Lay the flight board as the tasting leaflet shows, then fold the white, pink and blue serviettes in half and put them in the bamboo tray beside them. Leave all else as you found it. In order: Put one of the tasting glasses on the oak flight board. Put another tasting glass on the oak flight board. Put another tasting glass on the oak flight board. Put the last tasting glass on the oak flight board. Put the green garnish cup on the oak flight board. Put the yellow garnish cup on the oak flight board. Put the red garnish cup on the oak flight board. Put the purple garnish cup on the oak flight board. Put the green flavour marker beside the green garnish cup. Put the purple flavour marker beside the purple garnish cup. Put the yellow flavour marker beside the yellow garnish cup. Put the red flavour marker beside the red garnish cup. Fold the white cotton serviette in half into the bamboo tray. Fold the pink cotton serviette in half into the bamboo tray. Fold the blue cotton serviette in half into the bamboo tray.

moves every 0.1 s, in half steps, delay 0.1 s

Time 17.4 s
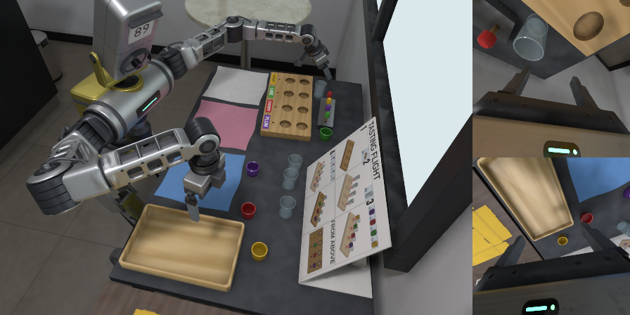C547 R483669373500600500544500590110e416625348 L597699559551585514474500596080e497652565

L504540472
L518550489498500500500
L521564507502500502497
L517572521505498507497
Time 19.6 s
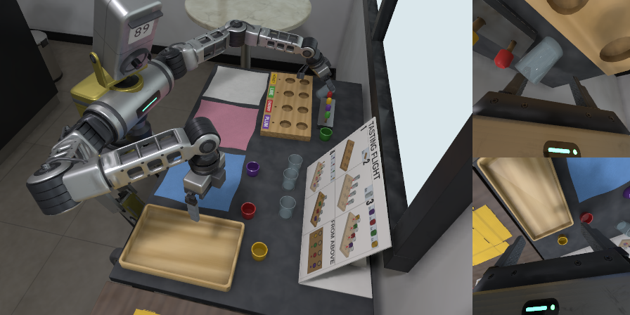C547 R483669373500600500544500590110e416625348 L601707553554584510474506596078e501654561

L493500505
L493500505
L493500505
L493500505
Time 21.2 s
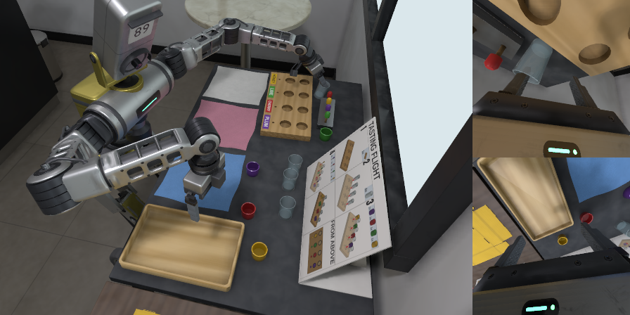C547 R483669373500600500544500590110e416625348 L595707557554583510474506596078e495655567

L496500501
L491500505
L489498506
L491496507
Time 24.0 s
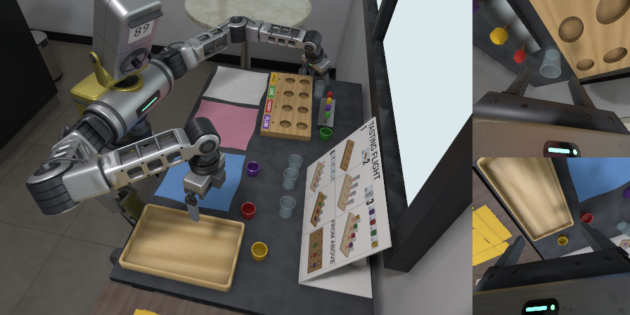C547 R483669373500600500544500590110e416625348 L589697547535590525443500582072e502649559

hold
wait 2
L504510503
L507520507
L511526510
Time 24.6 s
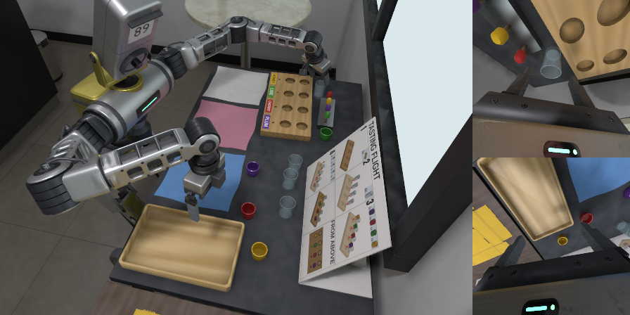C547 R483669373500600500544500590110e416625348 L589698547534591525442500581072e503649558

L513528510
L513530508
L513528510500502500500
L513528510
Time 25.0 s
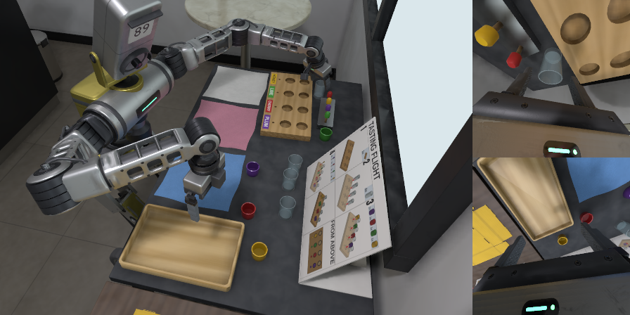C547 R483669373500600500544500590110e416625348 L592705549534591525442500582072e505652556

L513528510
L511526508e508502489
L509522508
L505510505
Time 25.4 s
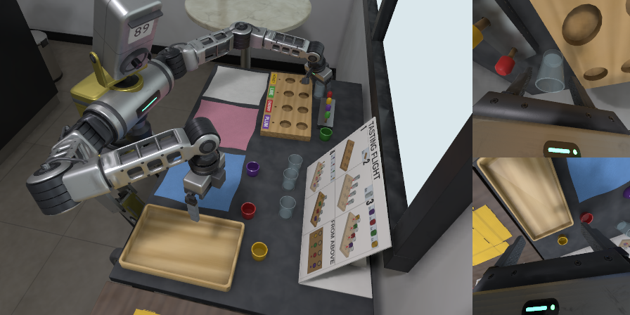C547 R483669373500600500544500590110e416625348 L595711551534591525443499582072e506653554

hold
L500500500
hold
L500500500500500500496
hold
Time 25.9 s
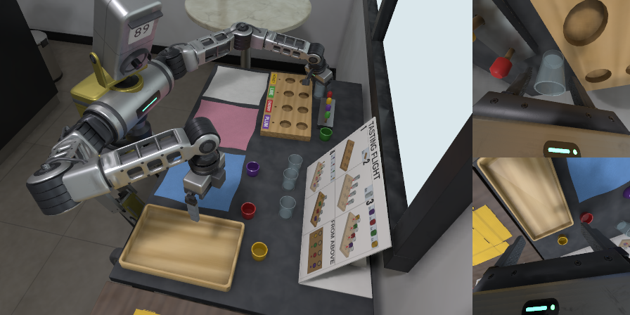C547 R483669373500600500544500590110e416625348 L595712552534591525443500582072e507653554

L500500500500500500496
hold
L500500500500500500496
hold
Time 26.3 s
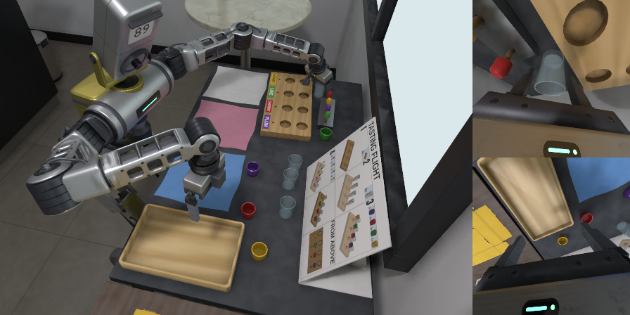C547 R483669373500600500544500590110e416625348 L595712552534591524443500582064e507653554

L500500500500500500496
hold
L500500500500500500496
hold
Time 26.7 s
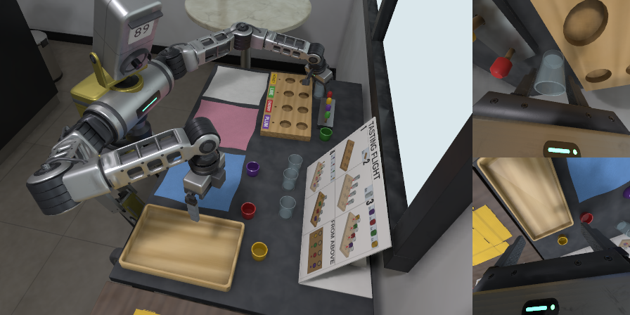C547 R483669373500600500544500590110e416625348 L595712552534591524443500582056e507653554

L500500500500500500496
hold
L500500500500500500496
hold
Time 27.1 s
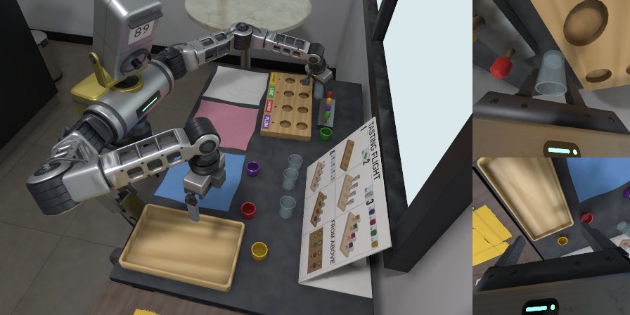C547 R483669373500600500544500590110e416625348 L595712552535591524443500582048e507653554

L500500500500500500496
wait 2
L500490500
L500478500
L500464500
L500454500
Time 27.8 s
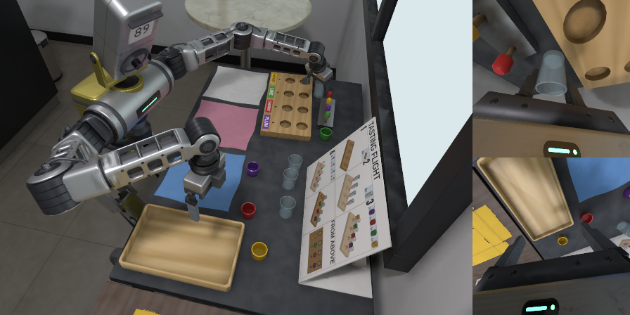C547 R483669373500600500544500590110e416625348 L595709552534591524443500582047e506653554

L498450502
L495452505
L487466518500502502500
L479480531500506502500
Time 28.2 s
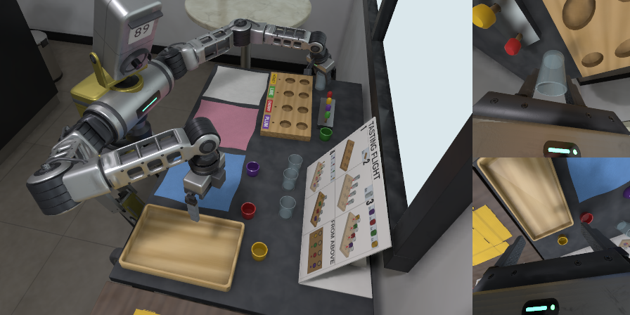C547 R483669373500600500544500590110e416625348 L595699552535591524443500582047e505650554

L474494538500506502500
L470500538500506502500
L470502538500506502500
L471504540502506502500
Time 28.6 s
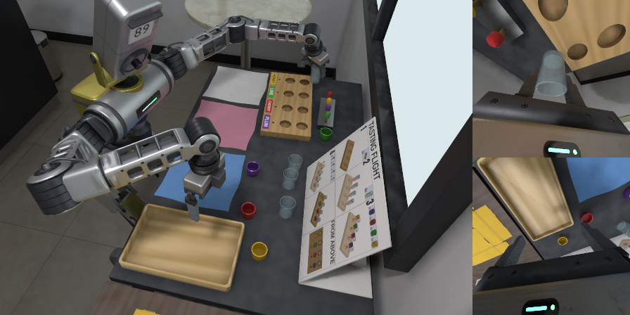C547 R483669373500600500544500590110e416625348 L589697560534591523447499584047e500650562

L472510538502506502500
L474514532500506502500
L485520520
L495524507
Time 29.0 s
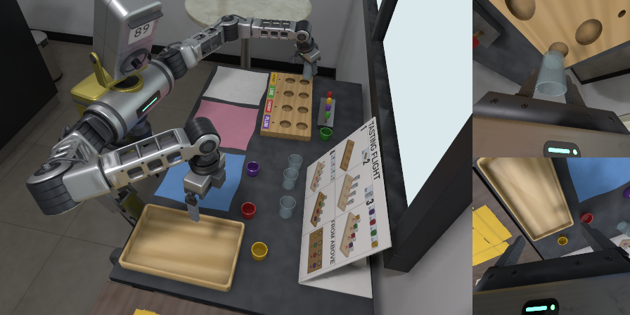C547 R483669373500600500544500590110e416625348 L583699568534592521451498587047e493654569

L498522502
L500516500
L500508500
hold
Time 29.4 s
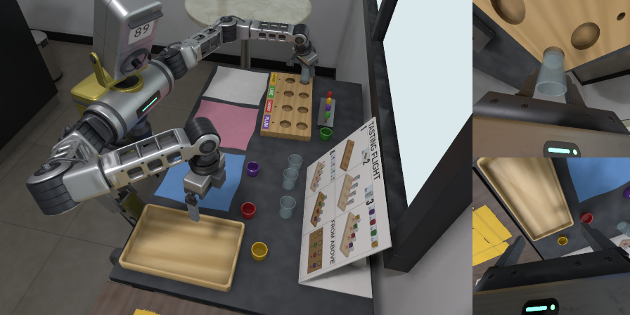C547 R483669373500600500544500590110e416625348 L582704569534592521451498587047e493654569

hold
L500504500
L500508500
L500510500
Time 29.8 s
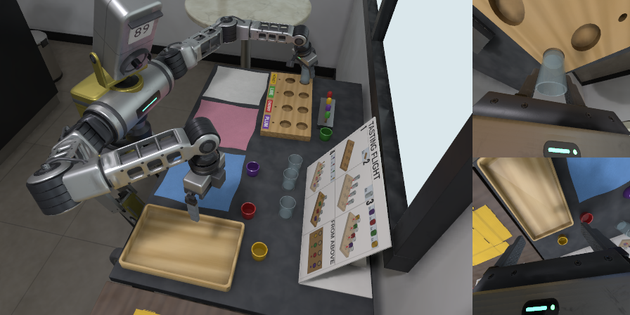C547 R483669373500600500544500590110e416625348 L582705569534592521451498587047e493655569

L500510500
L500510500
L500510500
L500510500
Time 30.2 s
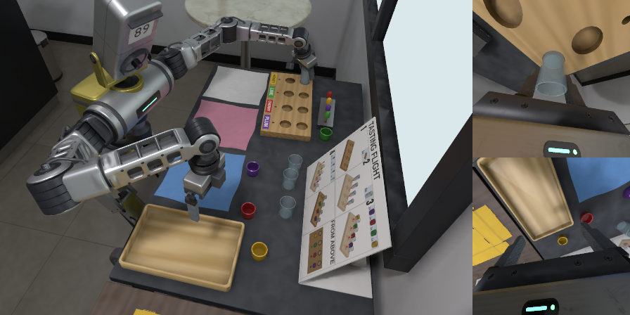C547 R483669373500600500544500590110e416625348 L582707569534592521451498587047e493655569

L500510500
hold
hold
hold
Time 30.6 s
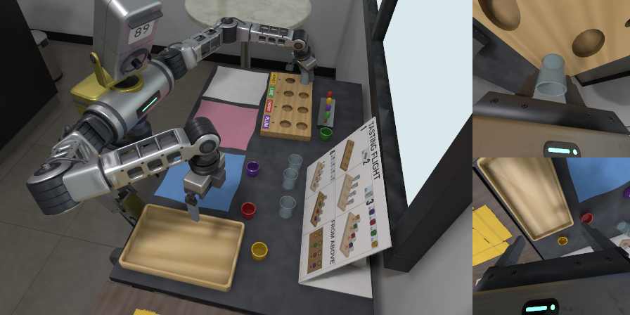C547 R483669373500600500544500590110e416625348 L582709569534592521451498587047e493655569

L500500500500500500525
hold
hold
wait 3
L498488500
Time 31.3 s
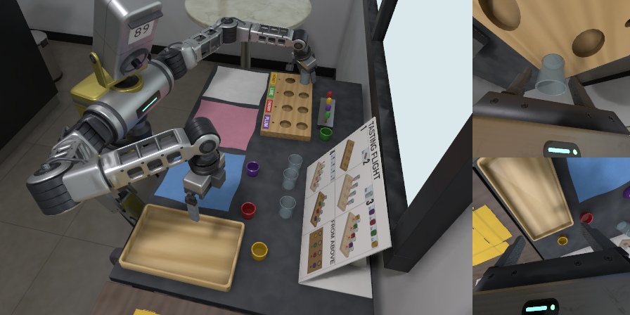C547 R483669373500600500544500590110e416625348 L582709569534592521451498587072e493655569

L494476497
L492466497e493488503
L492460497
L493454495
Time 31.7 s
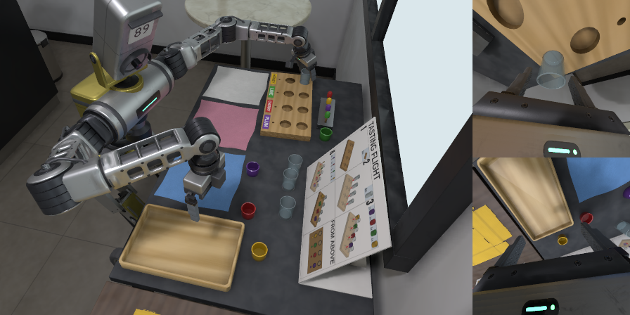C547 R483669373500600500544500590110e416625348 L581704569534592521451498587072e492654570

L491452492
L486442484
L484436471
L480458448500500502500
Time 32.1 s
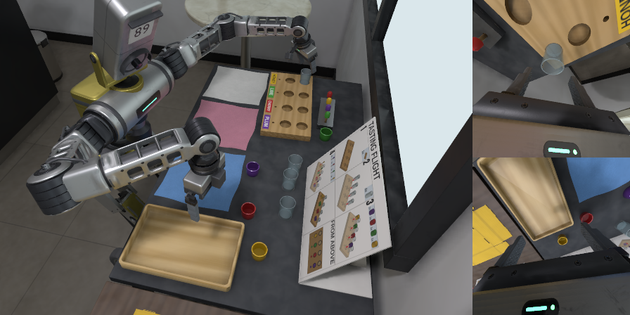C547 R483669373500600500544500590110e416625348 L579693566534592521451498587072e491652570

L480484426
L479496416497500504500
L480500414497502504500
L480502414
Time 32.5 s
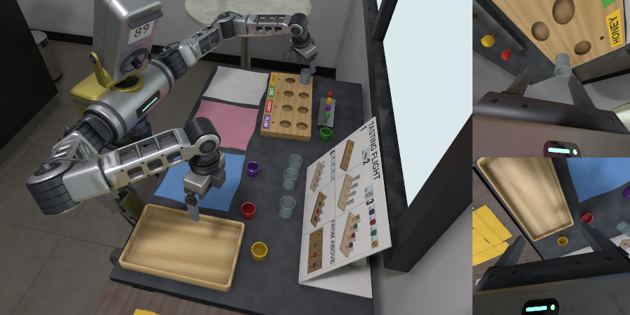C547 R483669373500600500544500590110e416625348 L574687549532593520451498587072e493650568

L480502414498500502500e517480481
L480500414497500504500e520478477
L480498414
L478502413497502504500
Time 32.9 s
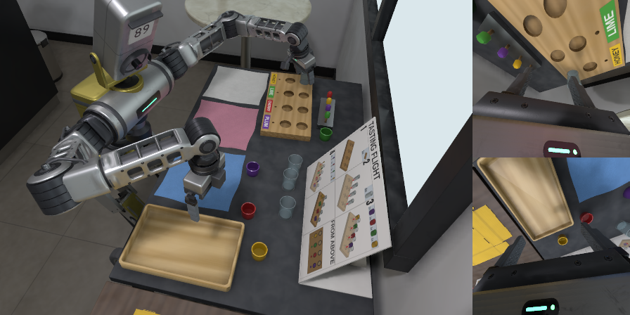C547 R483669373500600500544500590110e416625349 L570687532531593519452498587072e496647565

L478502413
L480500414498500502500
L480500414497500504500
L480502414497502504500e525476456
